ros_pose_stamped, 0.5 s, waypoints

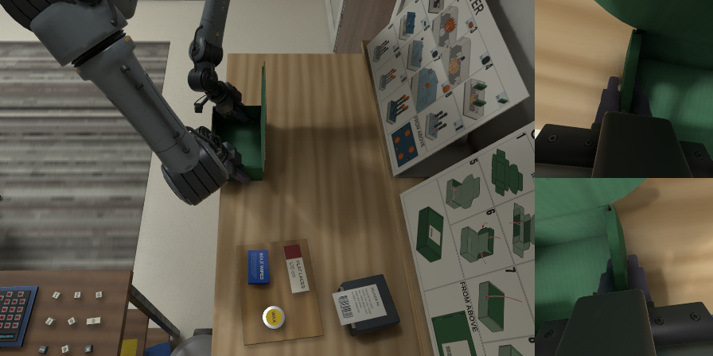R 268 -121 807, 54 1 -84, 2 -100 0, 13. L 265 110 812, 55 5 -83, 2 -100 -5, 16. Base. Camera 316 -733 1831, 2 51 -86, 100 -1 1
right_pose: {position: {x: 0.2684, y: -0.1205, z: 0.8067}, orientation: {x: -0.960, y: -0.010, z: -0.282, w: 0.003}}
right_gripper: {position: 0.0133}
left_pose: {position: {x: 0.2654, y: 0.1104, z: 0.8116}, orientation: {x: -0.957, y: -0.003, z: -0.290, w: 0.025}}
left_gripper: {position: 0.0157}
base: {forward: 0.0000, left: 0.0000, turn_left: 0.000}

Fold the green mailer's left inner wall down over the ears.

right_pose: {position: {x: 0.2671, y: -0.1195, z: 0.8035}, orientation: {x: -0.957, y: -0.015, z: -0.290, w: 0.006}}
right_gripper: {position: 0.0039}
left_pose: {position: {x: 0.2647, y: 0.1133, z: 0.7990}, orientation: {x: -0.956, y: -0.007, z: -0.292, w: 0.025}}
left_gripper: {position: 0.0101}
base: {forward: -0.0002, left: -0.0002, turn_left: 0.000}
